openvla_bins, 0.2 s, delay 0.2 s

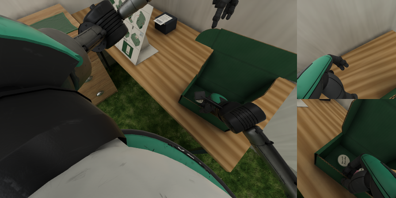R 233 44 487, -14 44 89, 50 -74 44, 0, tips 15 39 124, 24 52 126, 6 49 124, -10 43 56, -22 42 51. L 259 -285 401, 9 60 80, -70 61 -37, 73, tips 15 -3 124, 24 -91 126, 6 -91 125, -10 -41 65, -22 -39 59. Base. Head 35 59. Camera 1308, -5 -45 -89

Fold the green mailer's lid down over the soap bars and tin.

128 128 128 128 128 128 0 128 128 128 128 128 128 128 128 128 128 128 128 128 128 128 136 153 117 134 124 133 195 128 128 128 128 128 128 128 128 128 128 128 128 128 128 128 128 128 128 128 128
